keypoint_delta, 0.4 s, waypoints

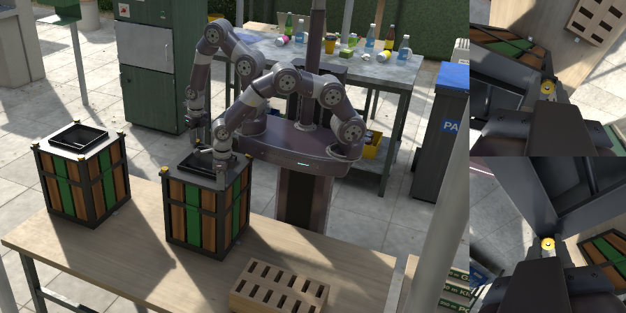R -142 949 1712, 0 100 0, -69 0 -72, 28. L -26 948 1384, 0 100 0, -19 0 -98, 28. Base. Camera 1323, 1 51 86, 100 -2 0

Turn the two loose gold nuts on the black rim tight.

R499501500489500466513500535 L499500500492500535510500464 B500500500
